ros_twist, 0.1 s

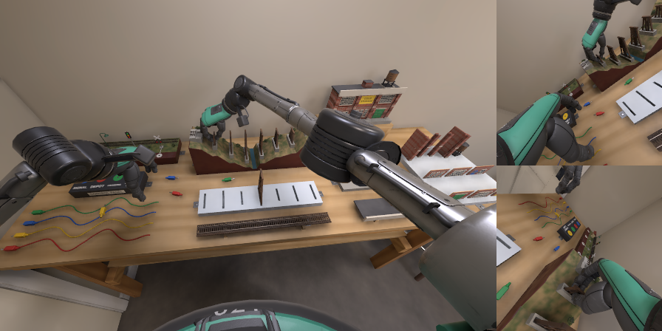R 632 59 1013, 21 8 -97, 0 100 8, 3, tips 14 38 124, 24 55 125, 6 55 125, -10 43 56, -22 42 51. L 398 214 1068, 1 0 -100, -100 0 -1, 73, tips 15 -5 124, 23 -92 126, 6 -94 125, -10 -41 66, -21 -39 60. Base. Head -6 46. Camera 88 -8 1437, 68 -7 -73, -10 -99 0

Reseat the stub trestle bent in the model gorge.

right_twist: {linear: {x: 0.000, y: 0.000, z: 0.000}, angular: {x: 0.00, y: 0.00, z: 0.00}}
right_gripper: {position: 0.006}
right_thumb: {thumb_x: 0.000, thumb_y: 0.000, thumb_z: 0.000}
right_index: {index_x: 0.000, index_y: 0.000, index_z: 0.000}
right_middle: {middle_x: 0.000, middle_y: 0.000, middle_z: 0.000}
right_ring: {ring_x: 0.000, ring_y: 0.000, ring_z: 0.000}
right_little: {little_x: 0.000, little_y: 0.000, little_z: 0.000}
left_twist: {linear: {x: 0.000, y: 0.000, z: 0.000}, angular: {x: 0.00, y: 0.00, z: 0.00}}
left_gripper: {position: 0.059}
left_thumb: {thumb_x: 0.000, thumb_y: 0.000, thumb_z: 0.000}
left_index: {index_x: -0.002, index_y: 0.054, index_z: 0.003}
left_middle: {middle_x: 0.000, middle_y: 0.052, middle_z: -0.004}
left_ring: {ring_x: 0.000, ring_y: 0.000, ring_z: 0.000}
left_little: {little_x: 0.000, little_y: 0.000, little_z: 0.000}
cmd_vel: {linear: {x: 0.000, y: 0.000}, angular: {z: 0.00}}
head: {pan: 0.00, tilt: 0.00}
